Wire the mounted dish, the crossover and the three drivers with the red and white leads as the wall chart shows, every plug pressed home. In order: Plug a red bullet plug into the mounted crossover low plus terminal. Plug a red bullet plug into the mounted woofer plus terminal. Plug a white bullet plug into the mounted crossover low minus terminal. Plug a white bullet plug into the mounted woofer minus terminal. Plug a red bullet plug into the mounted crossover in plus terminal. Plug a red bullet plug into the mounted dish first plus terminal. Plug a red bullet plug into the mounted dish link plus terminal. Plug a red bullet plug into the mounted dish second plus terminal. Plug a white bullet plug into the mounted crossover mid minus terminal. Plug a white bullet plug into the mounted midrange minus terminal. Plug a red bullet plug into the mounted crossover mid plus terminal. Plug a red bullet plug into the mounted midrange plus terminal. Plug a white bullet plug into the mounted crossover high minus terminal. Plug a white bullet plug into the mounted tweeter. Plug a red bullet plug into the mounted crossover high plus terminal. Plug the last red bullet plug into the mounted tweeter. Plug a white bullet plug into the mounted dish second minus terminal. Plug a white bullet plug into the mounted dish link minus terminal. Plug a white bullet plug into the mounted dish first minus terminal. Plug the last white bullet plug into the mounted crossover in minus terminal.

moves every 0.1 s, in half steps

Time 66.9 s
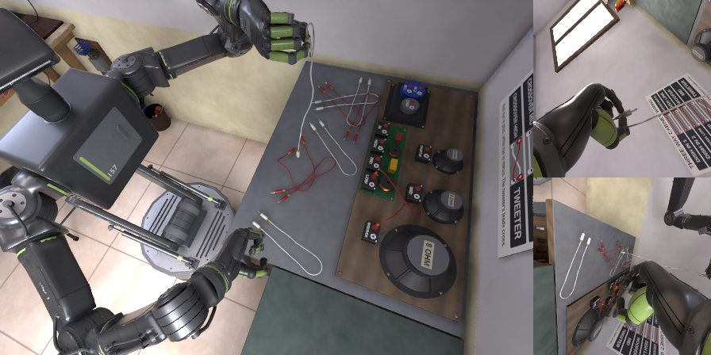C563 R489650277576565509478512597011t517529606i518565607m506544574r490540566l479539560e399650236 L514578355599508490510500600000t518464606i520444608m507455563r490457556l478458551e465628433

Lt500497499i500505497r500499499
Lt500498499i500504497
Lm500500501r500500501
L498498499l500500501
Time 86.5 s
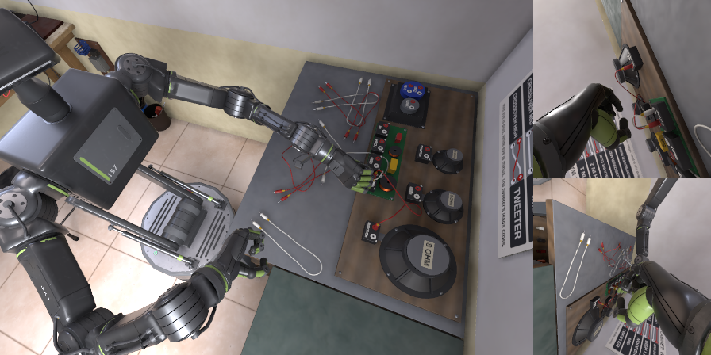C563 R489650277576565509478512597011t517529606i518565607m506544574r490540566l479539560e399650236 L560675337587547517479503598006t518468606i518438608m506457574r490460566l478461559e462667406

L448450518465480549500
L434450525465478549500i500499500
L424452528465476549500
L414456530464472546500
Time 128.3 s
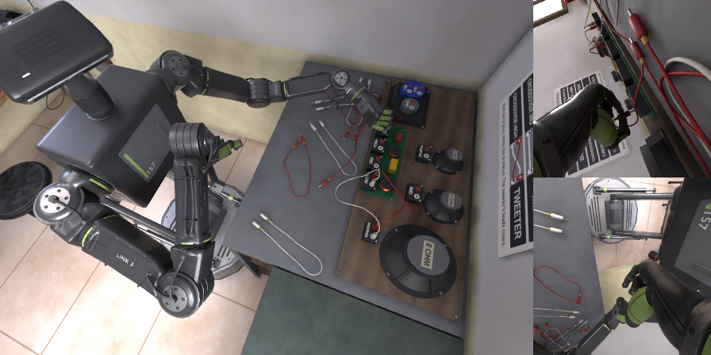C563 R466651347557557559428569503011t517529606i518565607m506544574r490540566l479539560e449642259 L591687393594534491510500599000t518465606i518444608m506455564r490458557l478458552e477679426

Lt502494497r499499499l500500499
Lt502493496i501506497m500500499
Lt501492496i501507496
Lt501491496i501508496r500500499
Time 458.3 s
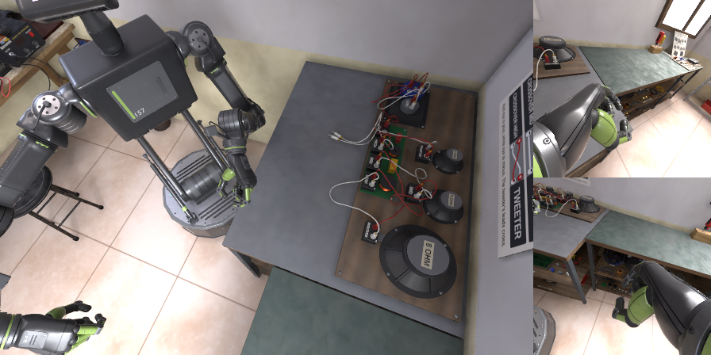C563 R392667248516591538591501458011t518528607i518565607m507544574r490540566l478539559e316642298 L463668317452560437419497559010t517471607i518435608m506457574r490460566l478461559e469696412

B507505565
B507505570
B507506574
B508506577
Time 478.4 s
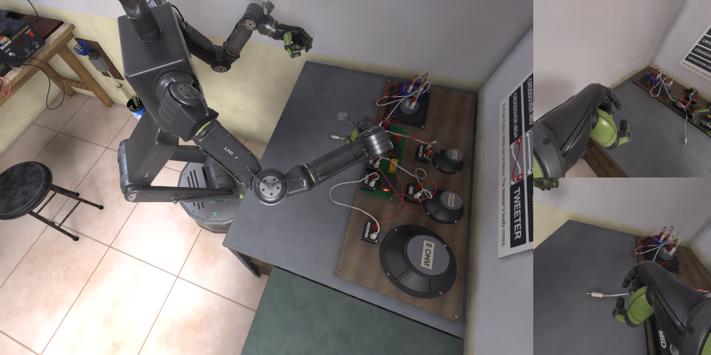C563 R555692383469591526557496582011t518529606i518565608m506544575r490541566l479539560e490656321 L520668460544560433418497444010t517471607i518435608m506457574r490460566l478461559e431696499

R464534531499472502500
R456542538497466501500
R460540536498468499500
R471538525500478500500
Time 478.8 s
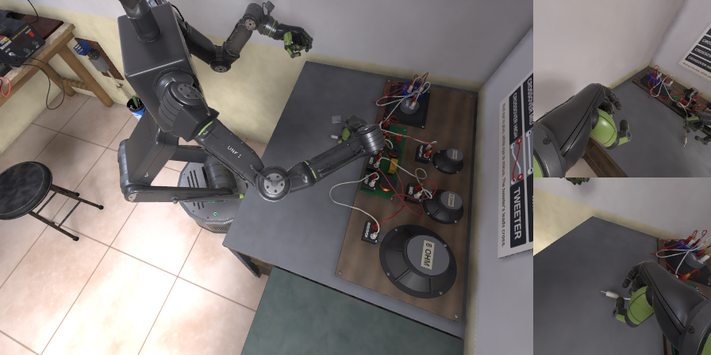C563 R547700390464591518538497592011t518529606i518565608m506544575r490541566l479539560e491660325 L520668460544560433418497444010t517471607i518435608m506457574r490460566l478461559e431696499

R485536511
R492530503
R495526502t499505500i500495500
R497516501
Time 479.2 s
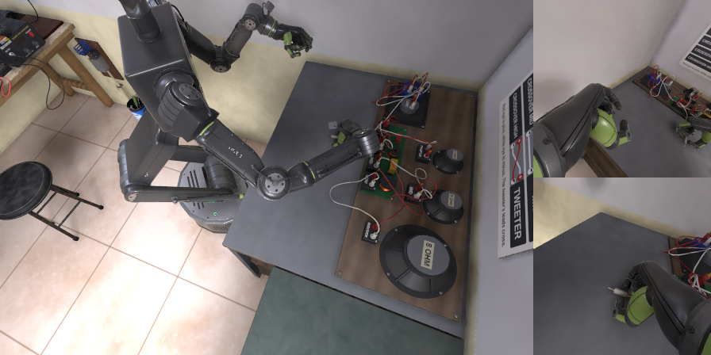C563 R545706391463591518535496594009t519530605i518564608m506544575r490541566l479539560e491663327 L520668460544560433417497444010t517471607i518435608m506457574r490460566l478461559e431696499

R499514502t499504501i500495500
Ri501495500
hold
Rt498502502i500496501
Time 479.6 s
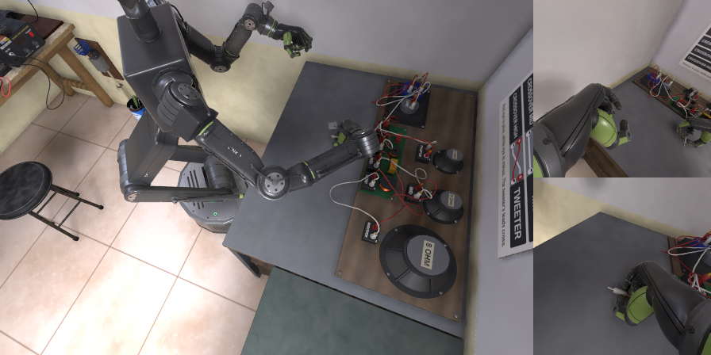C563 R545707391463591518535496594003t520533605i519558607m506544575r490541566l479539560e491663327 L520668460544560433417497444010t517471607i518435608m506457574r490460566l478461559e431696498

Ri500496501
Rt498499501i499500500
Rt498501499i500498498m500500499l500500499
Rt499505498i501495497m500500497r500500497l501500497
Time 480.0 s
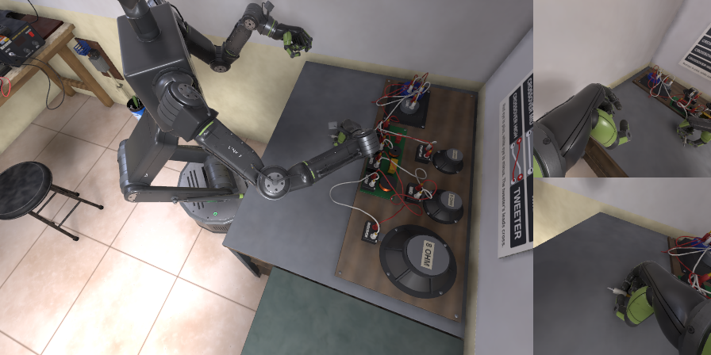C563 R545707391463591518535496594002t519534605i519557607m506544574r490541566l479539560e491663327 L520668460544560433418497444010t517471607i518435608m506457574r490460566l478461559e431696498

Rt499507498i501493497
R498506499m500500497r500500497l501501497
R501480498498500499500t499506498i501493497m500500497r500500497l501500497
R505450498496502499500t499507498m500500497l500500498e506474490
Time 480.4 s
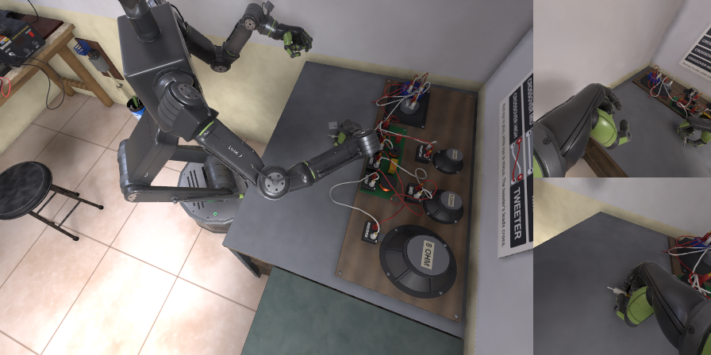C563 R546706391463591517535497594000t519535605i519556607m507544570r490540562l479539556e491663327 L520668460544560433418497444010t517471607i518435608m506457574r490460566l478461559e431696499

R511424500489508489500t499506498i501494498m500500497r500500497l500500498e507458481
R514422503481512482500t500504499i501496499m500500497r500500497l500500498
R518426503473518476500t500503499i501497499m500500497l500501498
R524432503468520472500m500500497r500501498
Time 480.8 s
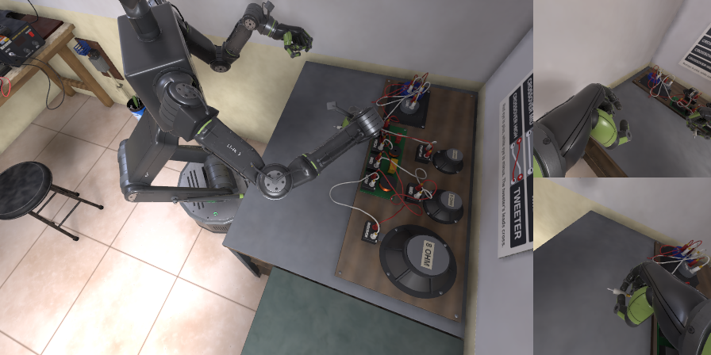C563 R550691391475597507543504590000t518535606i519556608m507544566r490540559l479540553e493654323 L520668460544560433417497444010t517471607i518435608m506457574r490460566l478461559e430696499

R528438505464522466500l500501499
R530444506459526464500m500501498r499501499l500501499
R532452506456528460500m500501499r499502499
R536458508456528460500t501504498i500496498
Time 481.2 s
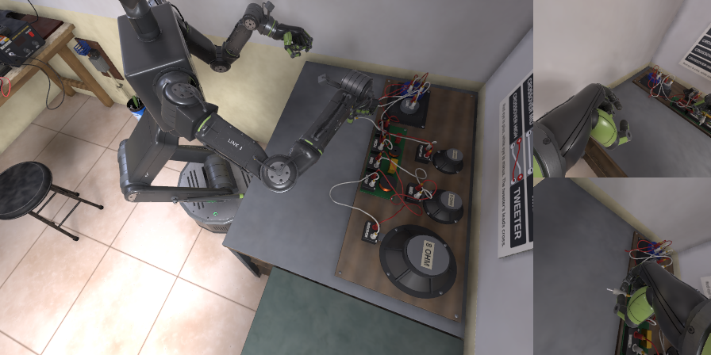C563 R558680391500598480561516578000t518535606i519556608m507545564r490542557l478541552e497647326 L520668460544560433418497444010t517471607i518435608m506457574r490460566l478461559e430696499

R540466508454528458500t501505498
R543472506453528457500t501506497i501495497m500500499
R543480505454528460500i501494497r500500499l500501499
R542488504456528460500t501507496i501493496
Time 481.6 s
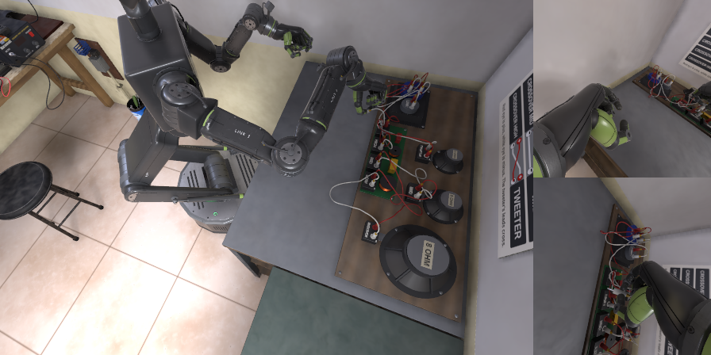C563 R568673390520583448580517557000t519535606i519556608m507545563r490543557l478541551e504644337 L520668460544560433418497444010t517471607i518435608m506457574r490460566l478461559e431696498

R542496502457526463500t501508496
R542500502460524466500
R539506501463522468500t501509496i502492496
R536510497468518472500
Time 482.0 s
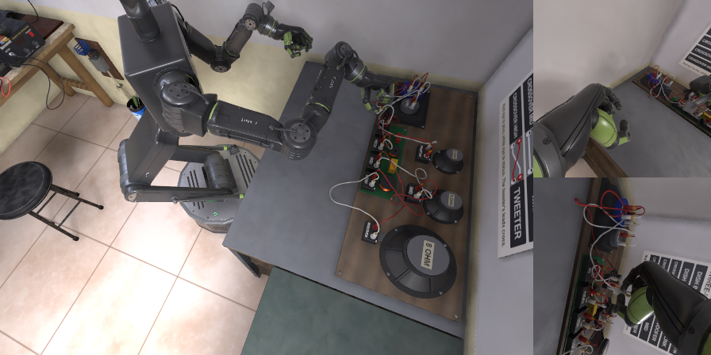C563 R578672390527558423592508538000t519535606i519555608m507545563r490543556l478542551e508645350 L520668460544560433418497444010t517471607i518435608m506457574r490460566l478461559e431696498

R534516496472516478500
R531518493477514482500
R526518493486508488500
R520516493
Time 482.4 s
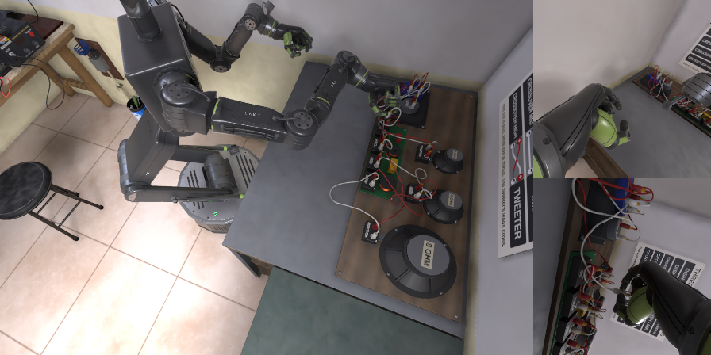C563 R585675388525541412596500528000t519536606i520556608m507545563r490543556l478542551e509648359 L520668461544560433418497444010t517471607i518435608m506457574r490460566l478461559e431696498

R512512496t501506497i500494497
Rt500504498i499496498
R500500500
Rm500500501r500500501l501499501
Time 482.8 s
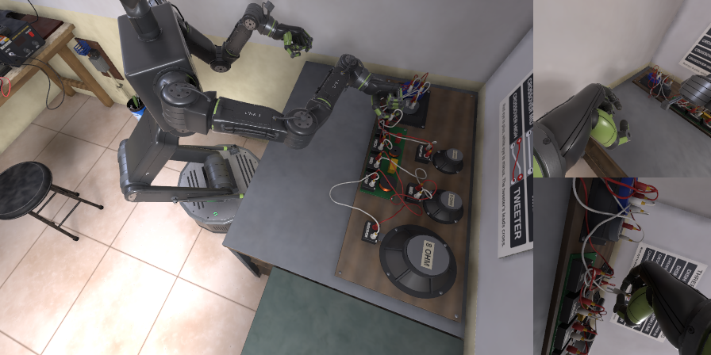C563 R587677388525541412596500528000t519535606i519556608m507545563r490543556l478542551e509648360 L520668460544560433417497444010t517471607i518435608m506457574r490460566l478461559e430696498

hold
hold
hold
R494514498e500502500
R491530496499500497500e497510497
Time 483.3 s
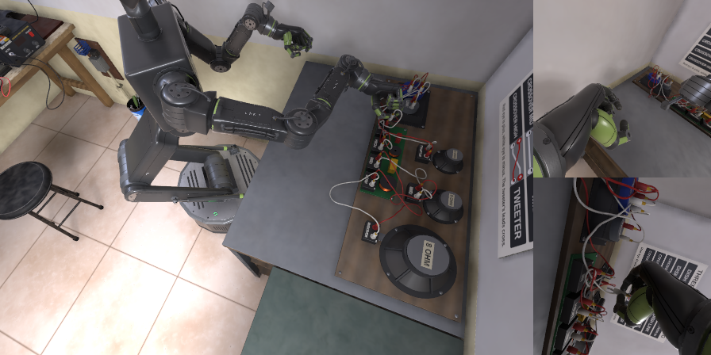C563 R587679387525541412596500528000t519535606i519556608m507545564r490542557l479541552e509648360 L520668461544560433418497444010t517471607i518435608m506457574r490460566l478461559e430696498

R493536497
R493536501
R495524502
R497518501
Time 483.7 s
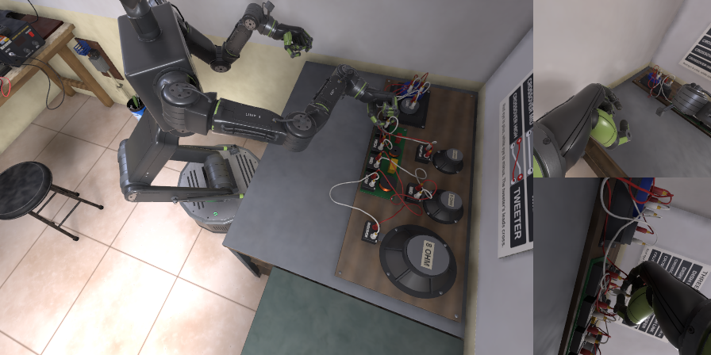C563 R586686387526540412596499528000t519535606i519556608m507545564r490542557l479541552e508652360 L520668461544560433418497444010t517471607i518435608m506457574r490460566l478461559e431696499

R497508501t499504498i501495497
R497502501i501495498
Ri501494497
Rt500506498r500500499
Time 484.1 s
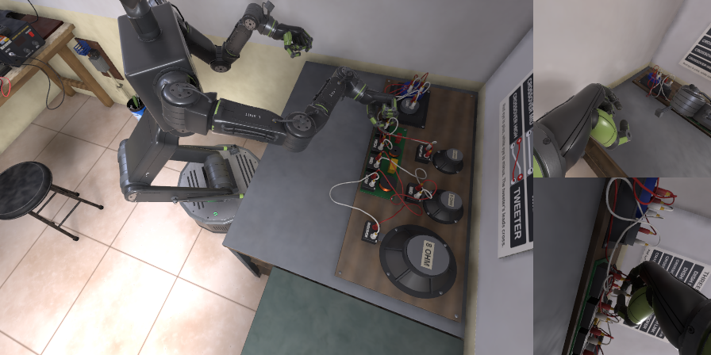C563 R586687387526540412596499528000t518535606i519556608m507545564r490542557l479541552e508652360 L520668461544560433418497444010t517471607i518435608m506457574r490460566l478461559e431696498

Rt500504499i501495498
R497498501
Rt500504498
Rr500500501
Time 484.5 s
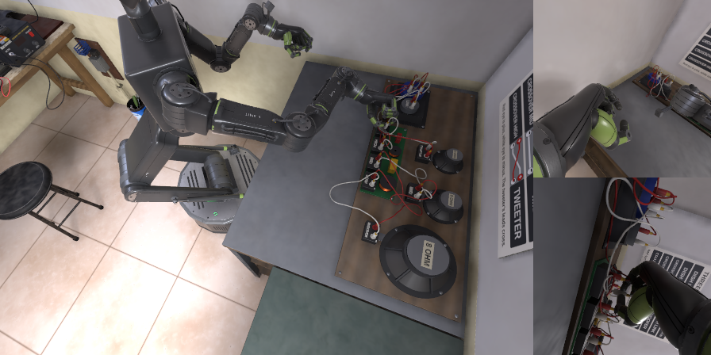C563 R586687387526540412596499528000t518535607i519556608m507545564r490542557l479541552e508652361 L520668461544560433417497444010t517471607i518435608m506457574r490460566l478461559e431696498

R498498499
R503500497
R511502494
R514500493
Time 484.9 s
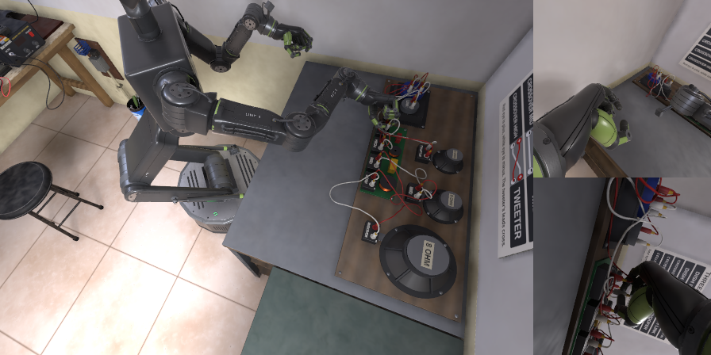C563 R587688386526540412596499528000t518535607i519555608m507545564r490542557l479541552e508653361 L520668460544560433418497444010t517471607i518435608m506457574r490460566l478461559e431696498

R516498492
R514496493
R509496495
R503496499
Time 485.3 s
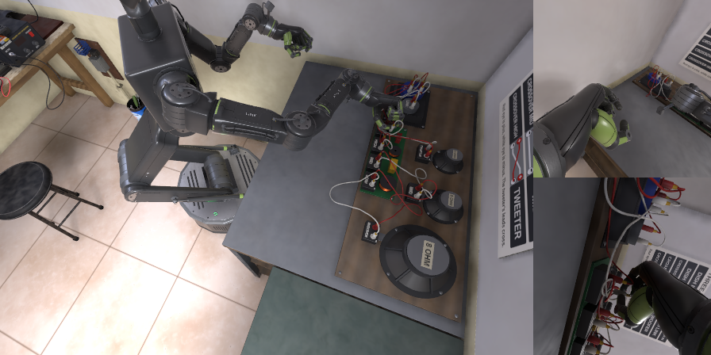C563 R590688385526540412596499528000t518535607i519555608m507545564r490542557l479541552e508652362 L520668461544560433418497444010t517471607i518435608m506457574r490460566l478461559e431696498

hold
R492498503
R485500505
R483502506
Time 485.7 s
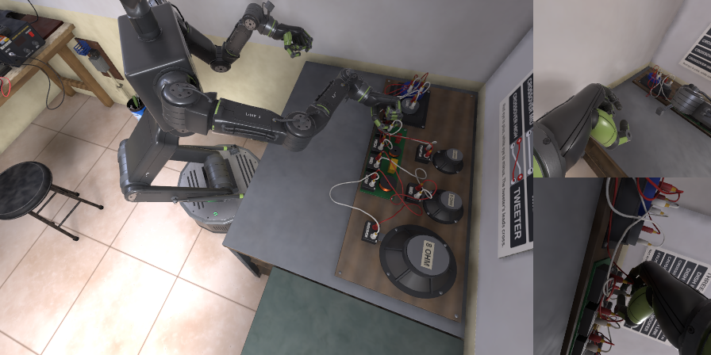C563 R588689386526540412596499528000t518535607i519555608m507545564r490542557l479541552e508653361 L520668461544560433417497444010t517471607i518435608m506457574r490460566l478461559e431696498

R483502506
R482500508
R483498506
R483498506
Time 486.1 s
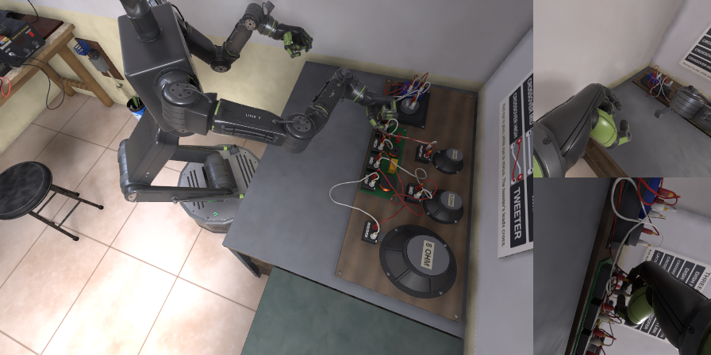C563 R585689387526540412596499528000t518535607i519555608m507545564r490542557l479541552e508653360 L520668461544560433417497444010t517471607i518435608m506457574r490460566l478461559e431696498

R485496505
hold
R497494501
R503492497
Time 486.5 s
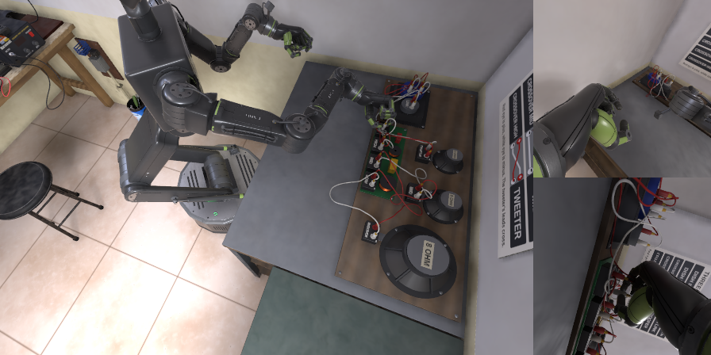C563 R584689387526540412596499528000t518535607i519555608m507545564r490542557l479541552e508654360 L520668461544560433418497444010t517471607i518435608m506457574r490460566l478461559e431696498

R508490497
R510492496
R510494497
hold
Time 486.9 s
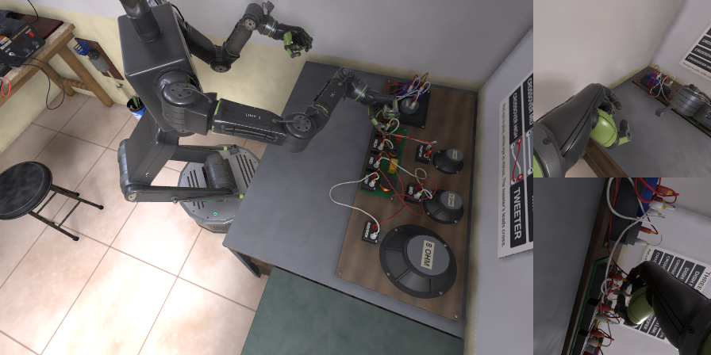C563 R587688386526540412596499528000t518535607i519555608m507545564r490542557l479541552e508653361 L520668461544560433418497444010t517471607i518435608m506457574r490460566l478461559e431696498

hold
hold
R498498499504500491500
R498498499506500485500
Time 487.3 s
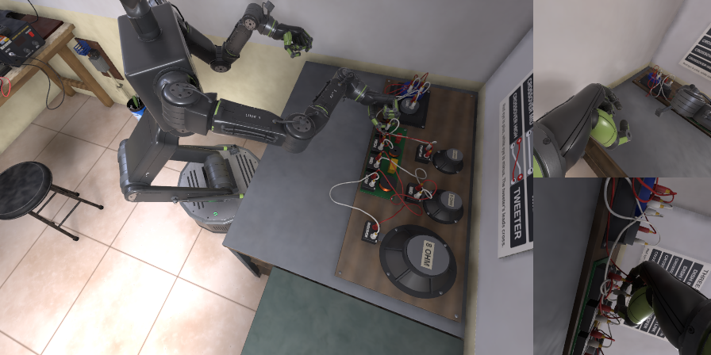C563 R587688386528541413596495528000t518535607i519555608m507545564r490542557l479541552e508653360 L520668461544560433417497444010t517471607i518435608m506457574r490460566l478461559e431696498

R497498501503500488500
hold
hold
R498496499
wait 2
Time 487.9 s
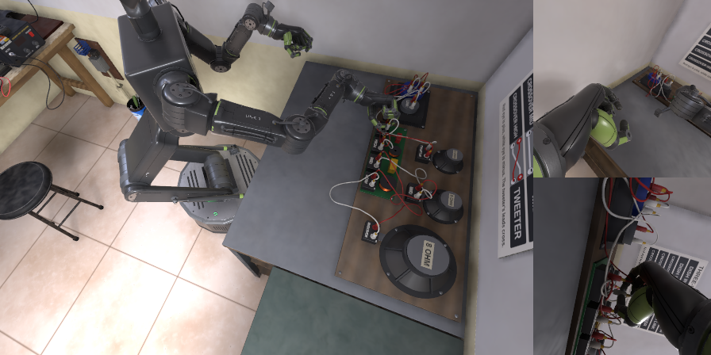C563 R587688386529540413596491528000t518535607i519555608m507545564r490542557l479541552e508654360 L520668460544560433418497444010t517471607i518435608m506457574r490460566l478461559e431696498

hold
R498498499
R498502499
R497506501
R497508501
R497508501
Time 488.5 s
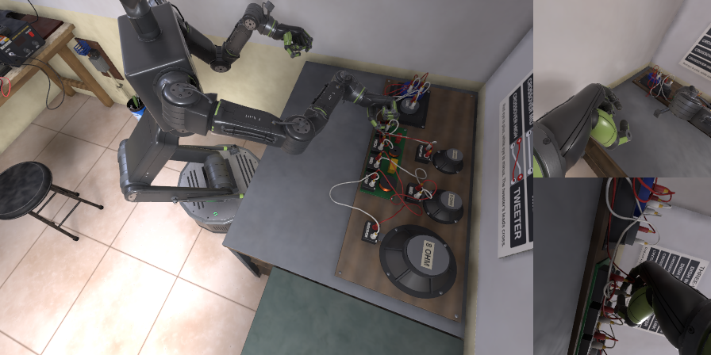C563 R587689386529540413596491528000t517535607i519555608m507545564r490542557l479541552e508655360 L520668461544560433418497444010t517471607i518435608m506457574r490460566l478461559e431696498

R497506501
Rt501505498i501494497r500500499
Rt502506497r500501499
Rt502507497i501493496m500500499l500501499
Rt502508496i501492495
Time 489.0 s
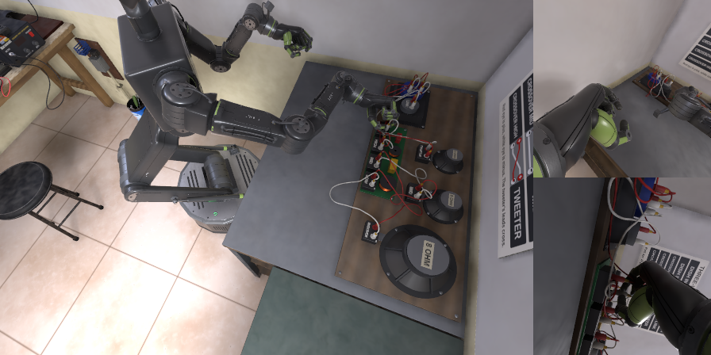C563 R587689386529540413596491528000t516535606i519555608m507545563r490543557l478542551e507655360 L520668461544560433417497444010t517471607i518435608m506457574r490460566l478461559e431696498

Rt502509496i502491495r500500499
R498502499
R498494499e504492501
R497486501
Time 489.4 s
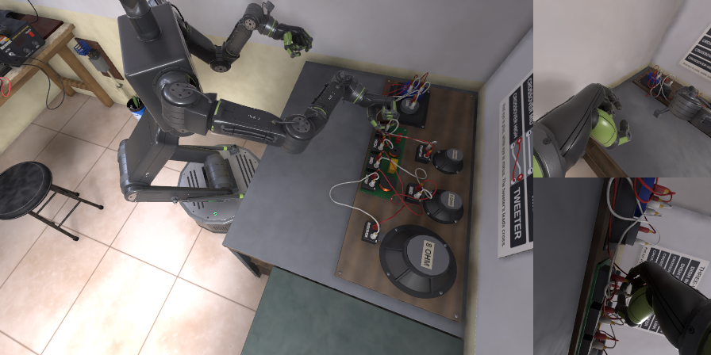C563 R587689386529540413596491528000t517535606i519555608m507545563r490543556l478542551e508654360 L520668461544560433418497444010t517471607i518435608m506457574r490460566l478461559e431696498

R497486503t502508496i501492495
R497492503t501505498i500495497
R497496503t501504498
Rm500500501r500500501l500500501
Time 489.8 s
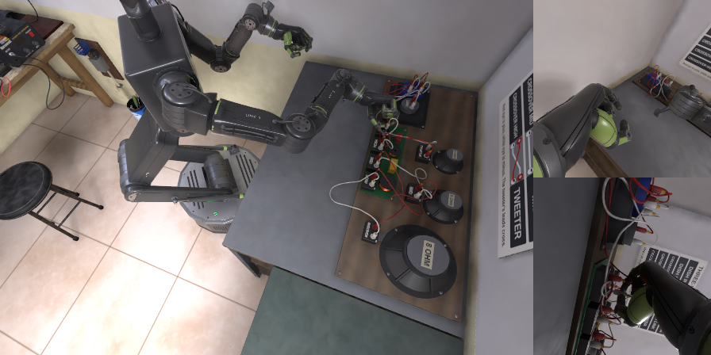C563 R587688387529540413596491528000t518535607i519555608m507545563r490543556l478542551e508653360 L520668460544560433417497444010t517471607i518435608m506457574r490460566l478461559e431696498

hold
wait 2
R496498499
R496502499
R496506499
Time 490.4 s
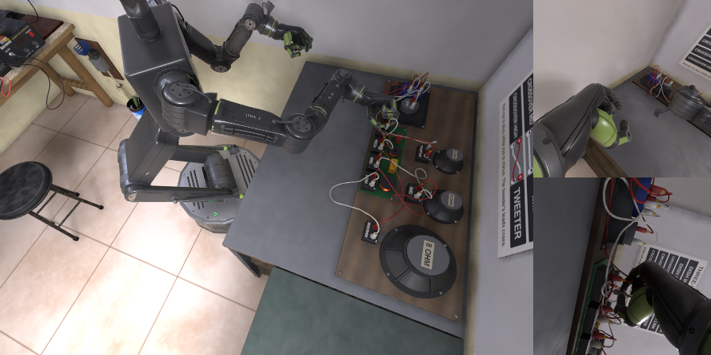C563 R586688387529540413596491528000t518535607i519555608m507545564r490543557l478542552e508654360 L520668461544560433418497444010t517471607i518435608m506457574r490460566l478461559e430696498

R497508501
R499508502
R497506501
hold
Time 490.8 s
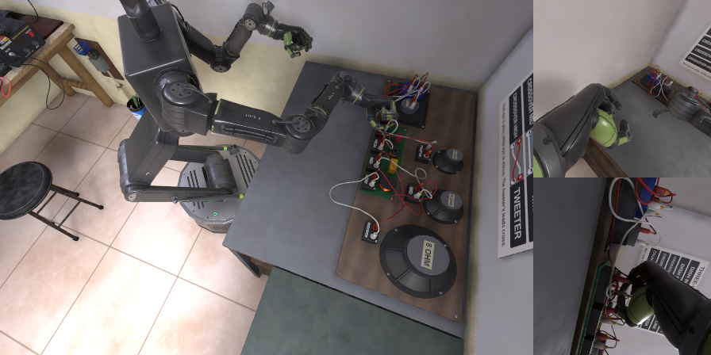C563 R586690387529540413596491528000t517535606i519555608m507545564r490543557l478542552e508654360 L520668461544560433418497444010t517471607i518435608m506457574r490460566l478461559e430696498

R498500499t501506497
Rt501507497i501494497
Ri501493496m500500499r499500499l501500499
Rt501508496
Rt501511495i502490494
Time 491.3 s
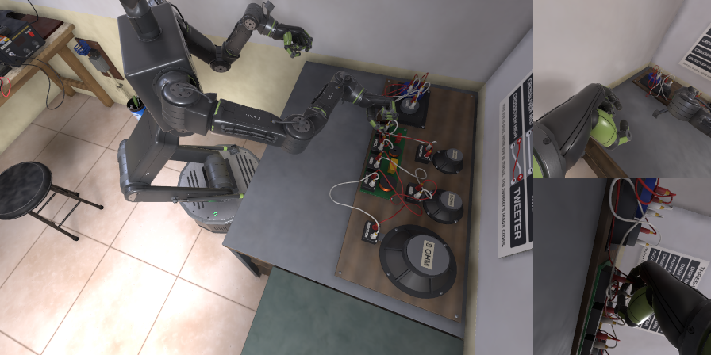C563 R586690387529540413596491528000t517535606i519555608m507545563r490543556l478542551e508654360 L520668461544560433418497444010t517471607i518435608m506457574r490460566l478461559e430696498

R500504500t502516491i503485490
R502508501t503518489i504483488
R499512504500500500500
R496516505
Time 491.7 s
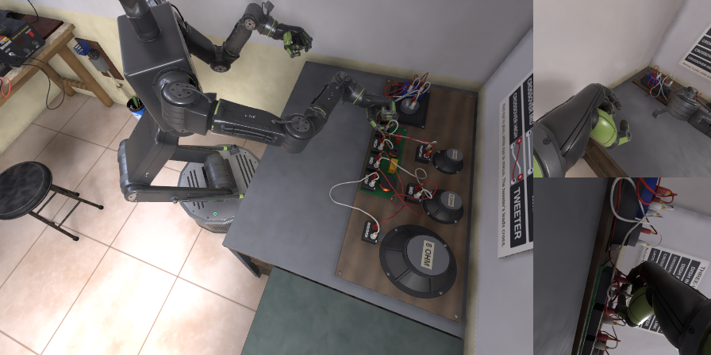C563 R587691387529540413596491527000t516535606i519555608m507545563r489543556l478542551e508655361 L520667461544560433417497444010t517471607i518435608m506457574r490460566l478461559e431696498

R497520503
R500520500t503518489
R499522497
R497526497
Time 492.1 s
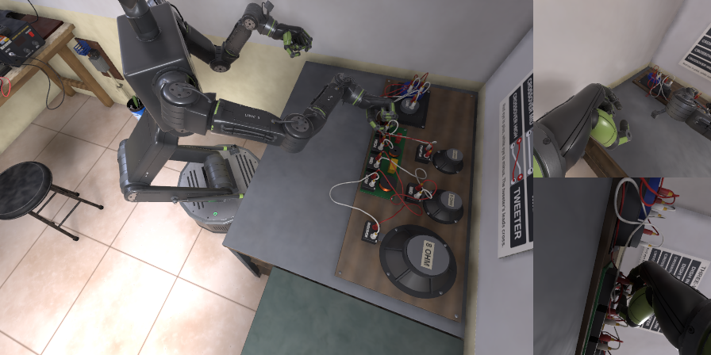C563 R587692387529540413596490527000t515535606i519555608m507545563r489543556l478542551e507656362 L520667461544560433417497444010t517471607i518435608m506457574r490460566l478461559e431696498

R496526499
R496528500
R497528503
R499530504
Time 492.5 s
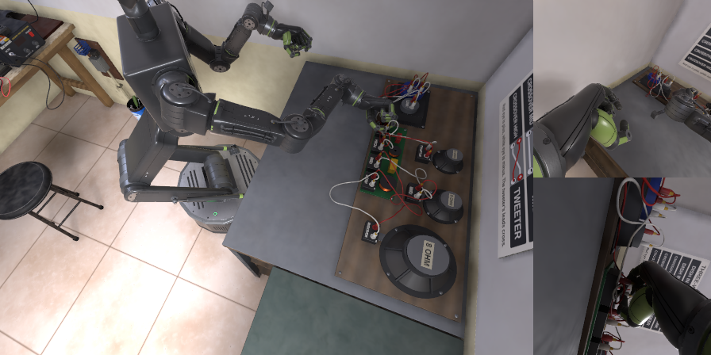C563 R587693387529540413596489527000t513536605i519555608m507545563r489543556l478542551e507656362 L519667461544560433417497444010t517471607i518435608m506457574r490460566l478461559e431696498

R499532502
hold
hold
R497530501
